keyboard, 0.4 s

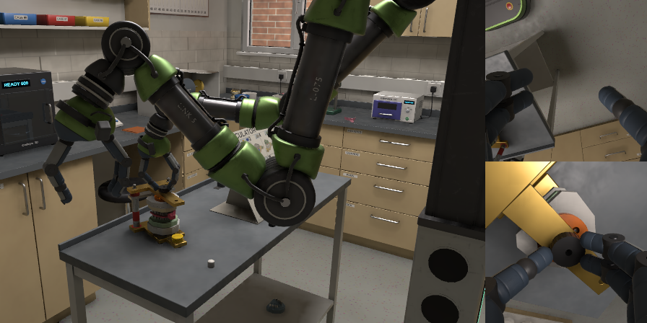R -218 428 1165, 18 98 0, 98 -18 2, 24, tips 0 -21 144, 12 21 146, -12 20 146. L -243 257 668, 0 100 0, -84 0 -54, 60, tips 0 39 145, 12 -38 146, -12 -38 147. Base. Camera 590, 1 29 96, 100 -2 0

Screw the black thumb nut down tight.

R> d2 r1 s2 q36 z17 thumb 0 -8 1 index 0 6 1 middle 0 7 0
